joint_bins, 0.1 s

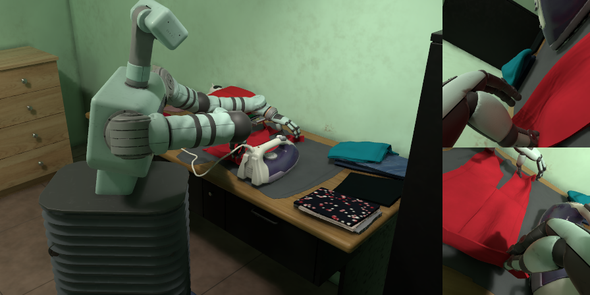R joints 103 -7 -91 77 -147 69 -103, 352 285 53, -16 14 -98, 86 50 -7, 0, tips 12 36 105, 19 44 106, 4 40 105. L joints 33 56 -2 47 140 -68 -80, 594 512 30, 50 -16 -85, -60 64 -47, 49, tips 13 -8 105, 17 -69 106, 3 -69 105. Torso joints 183. Camera 331 -1213 788, -2 91 -42, 100 2 -1

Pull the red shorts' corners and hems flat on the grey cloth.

128 128 128 128 128 128 128 0 128 128 128 128 128 128 128 128 128 127 130 127 131 127 129 132 175 128 127 128 128 128 128 128 128 128 128
